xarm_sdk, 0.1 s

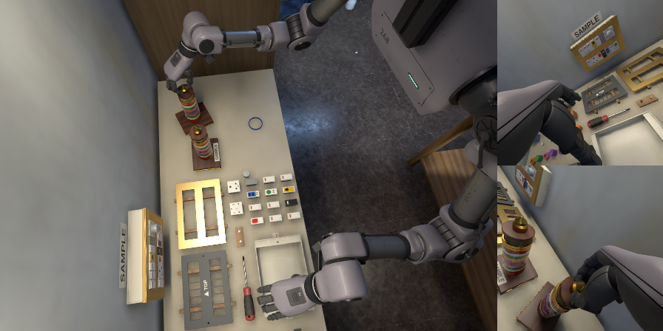R 540 -355 223, -1 1 -100, 96 29 0, 19, tips 15 30 124, 22 63 125, 5 65 125, -12 41 58, -27 38 54. L 433 359 258, 0 0 -100, -100 0 0, 96, tips 15 12 123, 26 -105 124, 5 -106 125, -16 -106 122, -40 -102 103. Base. Camera 505 304 1062, -11 -34 -93, -95 30 0
right.set_servo_cartesian([539.8, -354.5, 222.8, -179.8, -0.5, 106.6])
right.set_gripper_position(168)
right.move_thumb(14.8, 29.9, 124.0)
right.move_index(21.9, 63.2, 124.9)
right.move_middle(5.0, 64.5, 125.1)
right.move_ring(-11.5, 40.6, 58.0)
right.move_little(-27.3, 38.4, 53.5)
left.set_servo_cartesian([432.8, 359.4, 258.2, 180.0, 0.0, -90.0])
left.set_gripper_position(850)
left.move_thumb(15.0, 12.0, 123.1)
left.move_index(25.9, -105.4, 124.4)
left.move_middle(5.0, -106.2, 125.3)
left.move_ring(-16.1, -106.3, 121.7)
left.move_little(-39.7, -102.0, 103.2)
base.move(0.0, 0.0, 0.0)

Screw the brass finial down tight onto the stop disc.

right.set_servo_cartesian([541.4, -354.9, 222.8, -179.9, -0.1, 78.4])
right.set_gripper_position(38)
right.move_thumb(15.8, 42.6, 120.2)
right.move_index(21.9, 57.8, 123.5)
right.move_middle(5.0, 58.1, 122.8)
right.move_ring(-11.5, 41.1, 57.0)
right.move_little(-27.2, 38.9, 52.2)
left.set_servo_cartesian([433.1, 359.0, 258.3, 180.0, 0.0, -90.0])
base.move(0.0, -0.1, 0.0)
